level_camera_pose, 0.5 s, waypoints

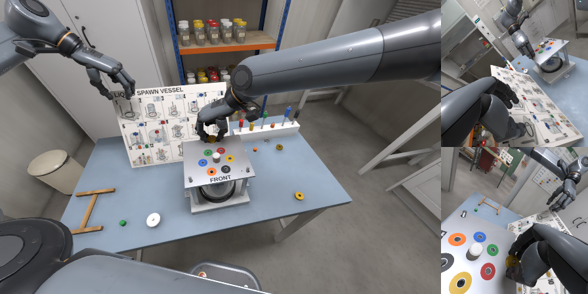R -30 344 347, -6 100 -1, -99 -5 15, 20, tips 13 25 123, 25 61 125, 6 61 124, -14 43 56. L -330 260 461, 0 100 0, -99 0 -17, 40, tips 16 -18 123, 26 -75 125, 6 -75 125, -13 -40 67. Base. Head 10 48. Camera 541, 0 74 67, 100 0 0
R492586337494600499401495515020t500500500i500500500m500500500r500500500 L417565365500600500401500483040t500500500i500500500m500500500r500500500 B500500500 E500500

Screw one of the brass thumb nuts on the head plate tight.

R492586336497600503444496583003t507533488i499485494m500486493 Lt500501500
